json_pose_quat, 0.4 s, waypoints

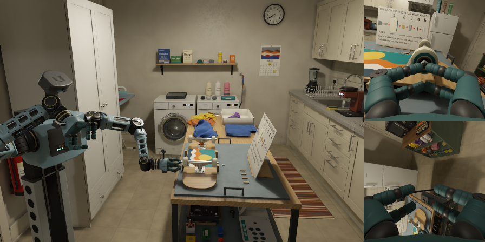R 540 -228 392, 79 0 -61, -57 -36 -74, 30, tips 19 -23 109, 19 23 109, -19 23 109, -19 -23 109. L 619 359 89, 92 38 0, 38 -92 13, 3, tips 19 10 109, 19 -10 109, -19 -5 107, -19 5 107. Base. Camera 1279 -896 738, -45 85 -26, 89 46 -1
{"right": {"position": [0.540, -0.228, 0.392], "rotation": [0.249, -0.741, 0.506, -0.364], "gripper": 0.030, "thumb": [0.019, -0.023, 0.109], "index": [0.019, 0.023, 0.109], "middle": [-0.019, 0.023, 0.109], "ring": [-0.019, -0.023, 0.109]}, "left": {"position": [0.619, 0.359, 0.089], "rotation": [0.091, -0.682, -0.184, -0.702], "gripper": 0.003, "thumb": [0.019, 0.010, 0.109], "index": [0.019, -0.010, 0.109], "middle": [-0.019, -0.005, 0.107], "ring": [-0.019, 0.005, 0.107]}, "base": [0.000, 0.000, 0.000]}

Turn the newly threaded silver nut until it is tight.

{"right": {"rotation": [0.250, -0.741, 0.506, -0.364], "thumb": [0.019, -0.023, 0.108], "middle": [-0.019, 0.023, 0.110]}, "left": {"position": [0.619, 0.361, 0.088], "rotation": [0.144, -0.695, -0.132, -0.692], "gripper": 0.000, "thumb": [0.019, 0.002, 0.103], "index": [0.019, 0.002, 0.101], "middle": [-0.019, 0.002, 0.101], "ring": [-0.019, -0.002, 0.101]}}
